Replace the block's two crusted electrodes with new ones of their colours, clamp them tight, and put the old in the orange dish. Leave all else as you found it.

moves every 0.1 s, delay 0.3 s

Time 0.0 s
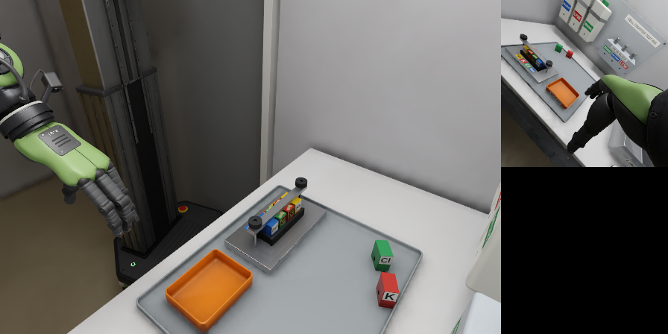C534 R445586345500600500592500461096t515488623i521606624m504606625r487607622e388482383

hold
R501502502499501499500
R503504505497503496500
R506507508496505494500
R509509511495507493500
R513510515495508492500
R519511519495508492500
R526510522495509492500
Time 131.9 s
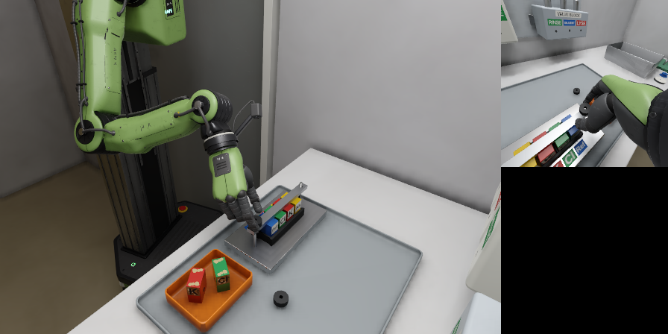C534 R504612370542591497490501400019t516527624i515578626m506543574r490540566e418593416

R509500484499501501500i501491499
R513500486499500498500
R510500493
Ri500497500
Ri500499500
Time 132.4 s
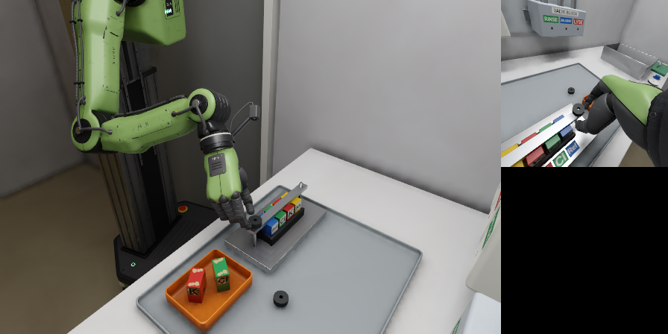C534 R502612368539592496489500401016t515524624i515567625m506543574r490540566e417592415

hold
R500500500500500499500i501499500
R504500501500500498500i501500500
R508501503500499497500
R509501508501499496500
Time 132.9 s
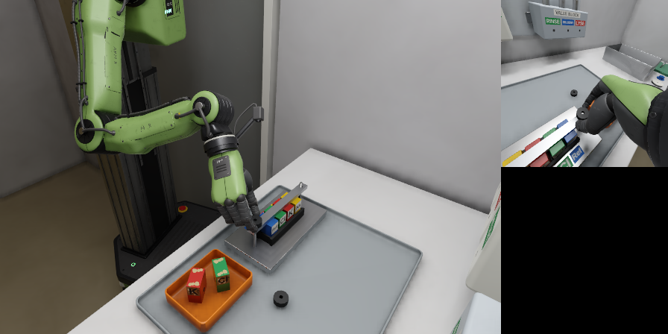C534 R504612367540591496489500401016t515524624i515567625m506543574r490540566e419592414

R505501512501499496500i499500500
R495500510501500500500
R486499505500500504500
R482500508500500505500
R482500511500500505500i500490498
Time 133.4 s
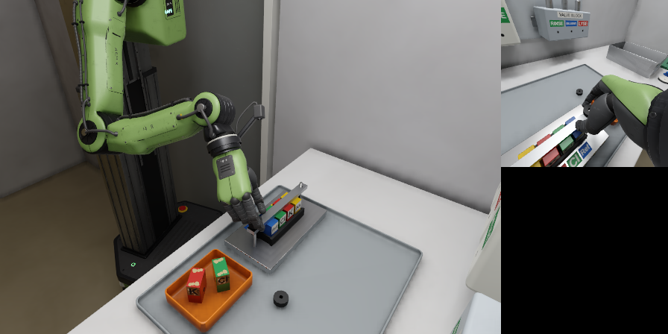C534 R507613370546589497491502400019t515524624i515572626m506543574r490540566e419593416

R490499493499501506500i501486497
R500499471498502507500i501486497
R510500472499502502500i501493499
R515501487500500496500i500502501
R516500492500500494500t504504500i500504502
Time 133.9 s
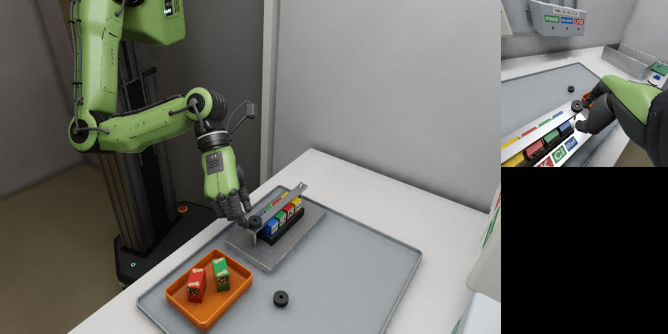C534 R500612369537593495490499401016t515524624i515567624m506543574r490540566e416593415

R514501490500500495500t506507500i500504501
R509501508501499495500t506510499
R500501529502498494500t503511499
R489499528502499498500t501505499
R483498513500500503500t499499500
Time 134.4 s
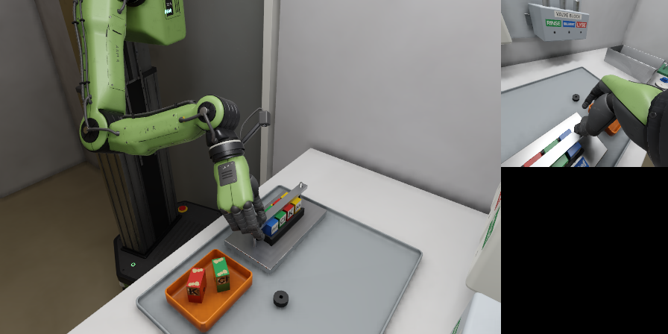C534 R508613363541591495489499401022t515519625i516568625m506543574r490540566e422591413

R483500508500500505500i499495499
R484500510500500505500i499490499
R491499492499501506500t499499500i500487498
R500499472498502507500i501486498
R510500473499502502500i500493499
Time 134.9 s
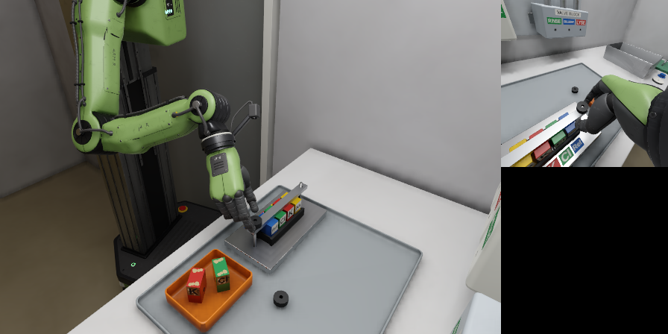C534 R502613371541591497491501400021t516525624i515579626m506543574r490540566e416593416

R516501487500500496500i500501500
R516501491500500494500i500504501
R514501490499500495500t504507500
R508501508501499495500t504509500
R500501528502498495500t503510499
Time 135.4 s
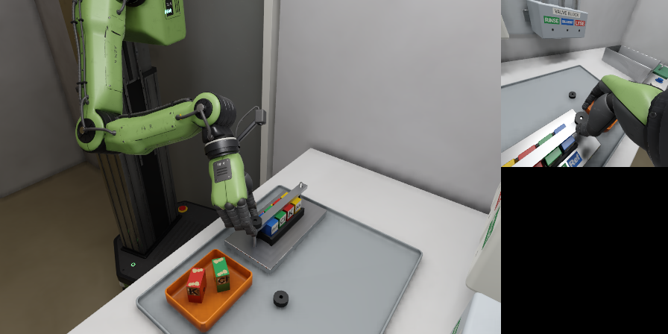C534 R505612364539592495489499401022t512518624i515566625m506543574r490540566e420591413

R490499527502499498500t501505499
R484498513500500503500t499500500
R482500509500500505500t498498500
R484500512500500504500t499497500i500490498
R490499503500501503500i500487498
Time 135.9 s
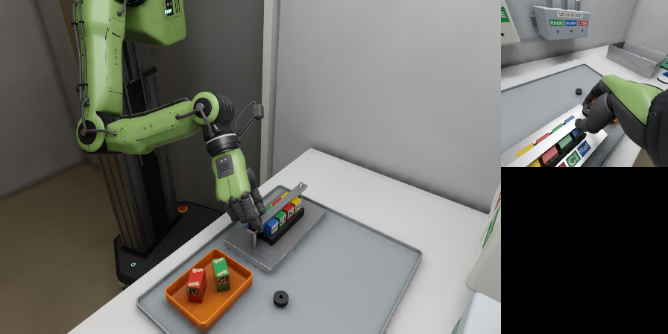C534 R506612370544590497491501400018t517527624i516576626m506543574r490540566e419594416

R499499490499501503500t500499500i501486498
R509500484499501501500i501489498
R513501487500500498500
R510500494i500496500
Ri500497500
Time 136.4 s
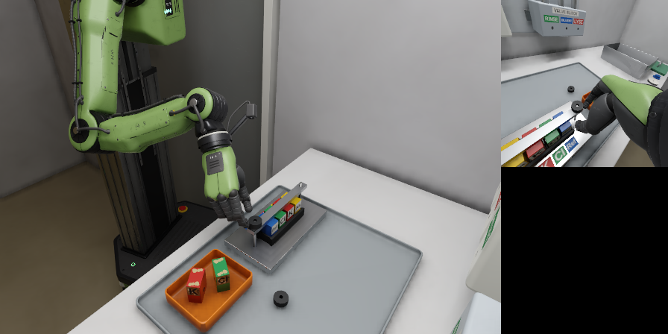C534 R501613370538592496490500401016t515524624i515567625m506543574r490540566e416593415

Ri500498500
hold
R500500500t500497500i501502500
Ri501503500
Rt500497500i501504500
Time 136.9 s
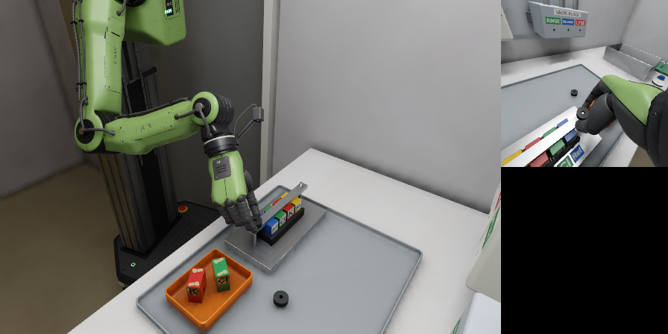C534 R504613367540591496490500401016t515524624i515567625m506543574r490540566e419592415

R500499500i500504500
R500497500500500501500i499503500
R498486499500500505500
R497475495500500509500
R503478481499501507500
R510492467498502502500
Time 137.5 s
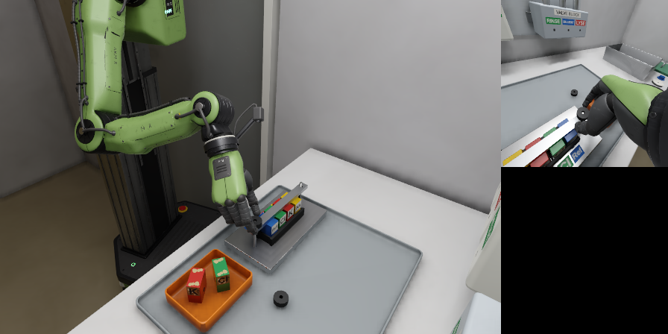C534 R504612367539592496490500401022t515521624i515572625m506543574r490540566e420592414

R514514460499502498500
R514530459500501497500
R514539461501501497500
R513538464501501496500
R510531471
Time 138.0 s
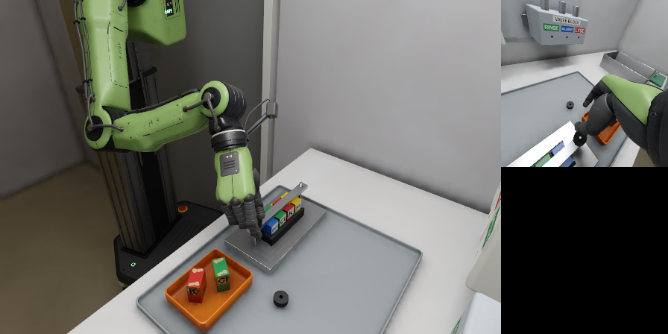C534 R508609354533594494487498401022t515521624i515573625m506543574r490540566e429588409

R506522479500500497500
R502511489
hold
R499500500
hold
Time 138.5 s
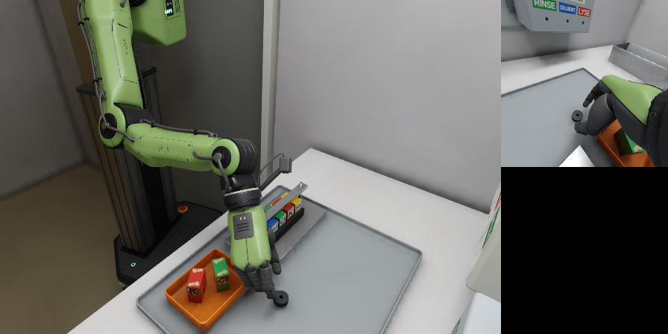C534 R513625339537593495487500401022t515521624i515573625m506543574r490540566e437585408

hold
hold
R501506500499501496500
R503512499499501493500
R503516499499501491500
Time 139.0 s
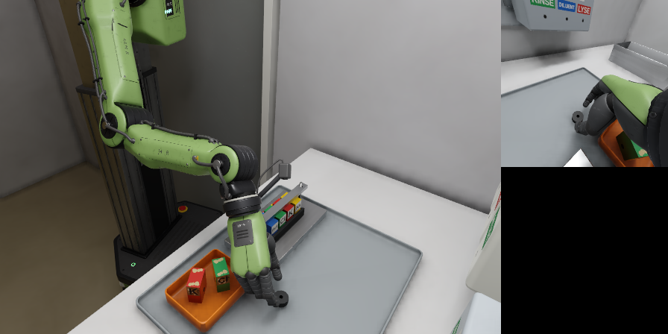C534 R513625339538592495487500401022t515521624i515573625m506543574r490540566e436585408

R503514499499500492500
R502509500499500495500
hold
hold
hold
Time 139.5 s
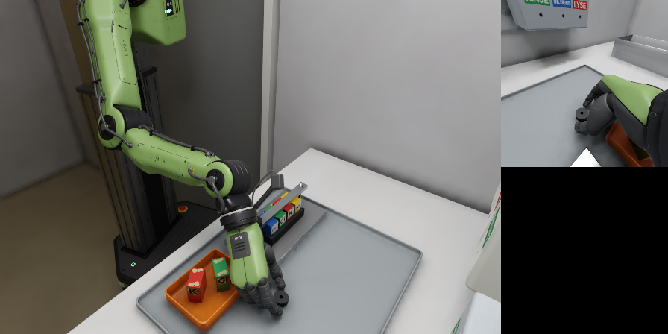C534 R515631338548587493486500401022t515521624i515573625m506543574r490540566e434587410

Rt500508500i500493500
Rt500512500i500489500
Rt500511500i501489500
Rt500501500i500498500
Rt500506498i501494498m500500499r500500499
Rt501513496i502487496m500500497r500500497
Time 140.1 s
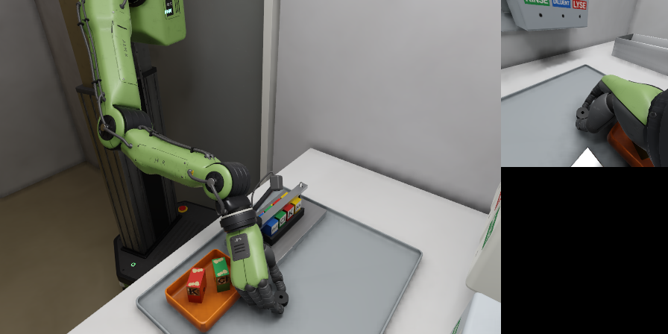C534 R515631338549587493486500401011t515528624i515566625m506543574r490540566e434587410

Rt501516495i502485495
Rt502517495i503484495m500500497r500500497
Rm500500497r500500497
Ri502484495m500500497
R501492503500499502500m500500497r500500497
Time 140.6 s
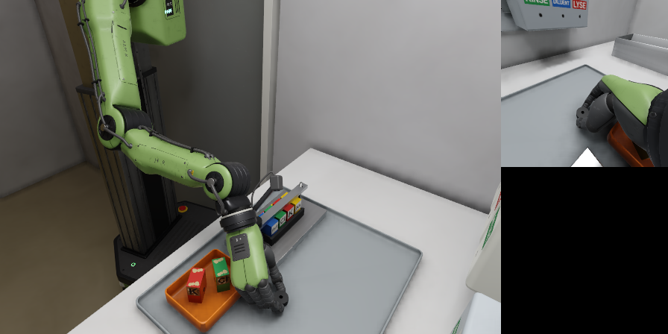C534 R515631338549587493486500401009t515530624i515564625m507543571r490540563e434587410

R503477506500498507500
R506465518499495508500m500500497r500501497
R511462537498490505500
R514467554497487502500m500500497r500501498
R516469561498486499500
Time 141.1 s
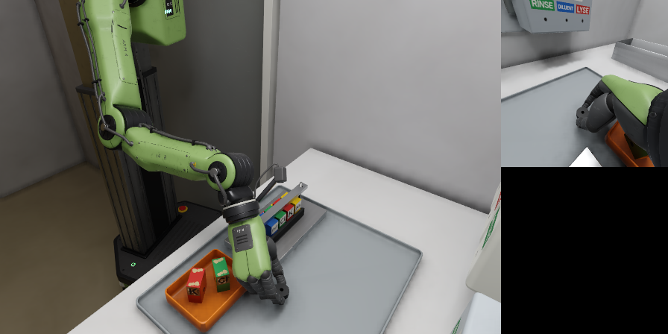C534 R516625340544589493488499401009t515530624i515564625m507544567r490541559e435587410

R517473564500487497500
R518476566502487496500m500501499r500501499
R518482567503487496500
R519488568503485496500
R516498559503486497500
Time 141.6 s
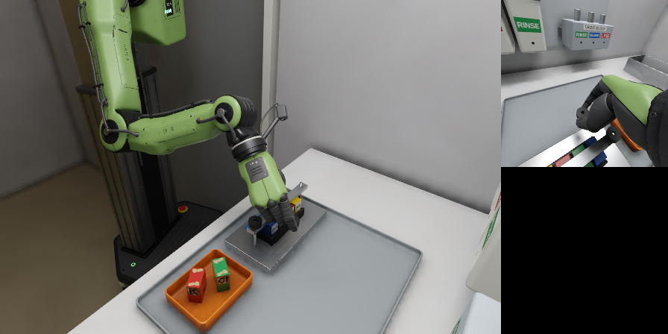C534 R522609368545589500509495401009t515530624i515564625m507544564r490542557e432592416

R513507545503489498500
R509512528503493499500
R505509514
R502504506
R501501503
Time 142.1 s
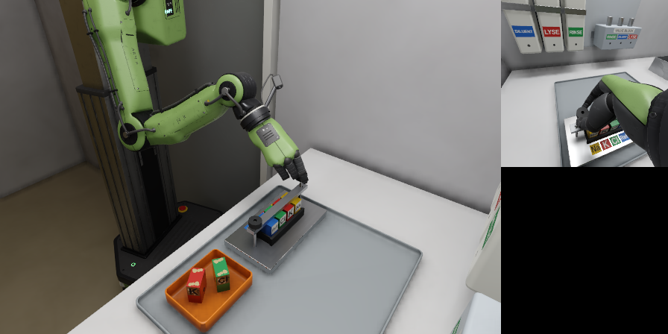C534 R529606396548587514530499405010t515530624i515564625m507545563r490543556e435600432

hold
hold
R500500500500500500500
R500502500
R500506500500499501500
R500509500
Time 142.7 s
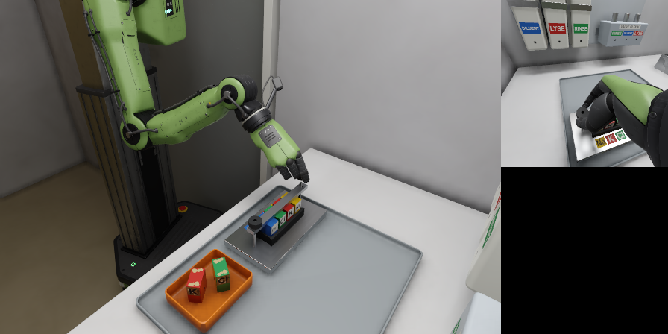C534 R530608399548586516532500405010t515530624i515564625m507545563r490543556e435601435

R500510500
R500507500
R500503500
hold
hold
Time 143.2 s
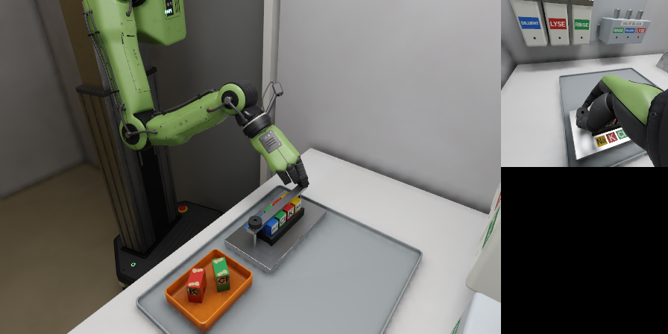C534 R530611399547587516533500406010t515530624i515564625m507545563r490543556e435601436

Rt500508498i501492498
Rt501500500i500499500
Rt500498500i500501500
Rt500497500i500503500
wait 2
Rt500498500m500499504r500499503
Ri500501500m500499507r500498506
Rm500498507r500498508
R500501500m500498504
R500502500m500499503r500500504
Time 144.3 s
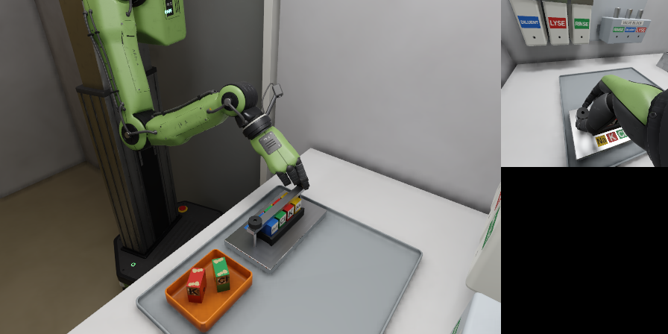C534 R530612399547587516533500406015t515526624i515568625m507544564r490542556e434601436

hold
hold
Rm499501502r500500501
hold
R502500501500500499500
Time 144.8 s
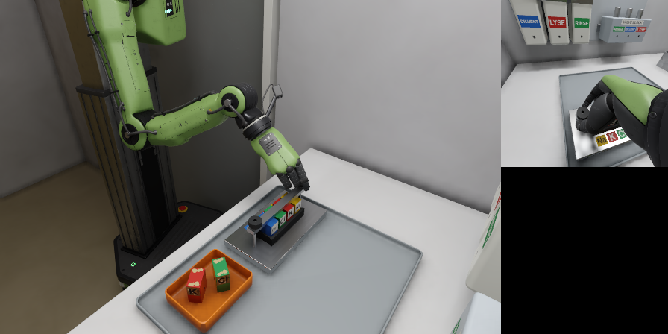C534 R530612399547587517533500406016t515525624i515569625m507542572r490541565e434601436

R505499503501500497500m500501501
R505500508501500496500m500501501
R502500513502499496500
R495500511
R488499501499500502500
R483500497498500504500
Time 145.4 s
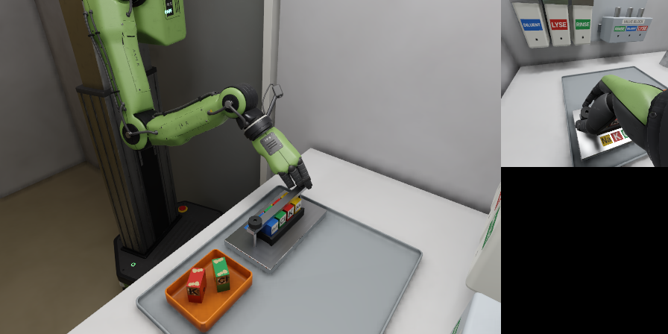C534 R531612401550585518533500406017t515525624i515570625m506543574r490541566e434602437

R479500502499500504500i500492499
R486500497499501504500i500489498
R503500479497501506500i500486498
R518499473i501488498
R521500487500500500500i500498500
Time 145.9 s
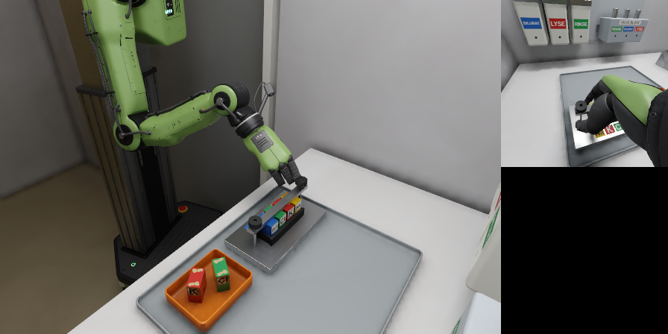C534 R525612402548586517533500406021t515525624i514578626m506543574r490541566e430603438

R519501499502500496500i500503501
R519501497t505507500
R512501502501500496500t506509500
R496501520503500494500t504512499i500501500
R482501526t502510499
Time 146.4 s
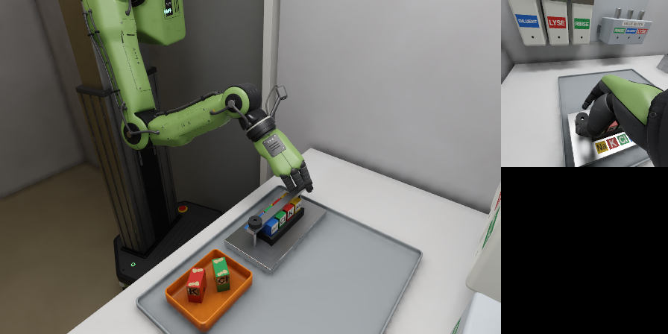C534 R532612396546587516533500406024t512517625i515567625m506543574r490541566e437600434

R478499513500500501500t500502499
R481499501498500504500t499498500
R480500502t498496500
R487500496498500504500i500489499
R503500479497501506500i500487498
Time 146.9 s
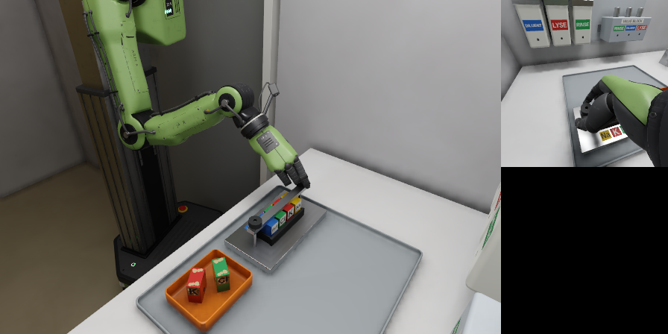C534 R529612402549585518533500406018t517528624i515577626m506543574r490541566e433603438

R518499474i501489498
R522501488500500500500i500498499
R519501499502500496500i500502501
R519501497t504507500i499504501
R512501502501500496500t505509500
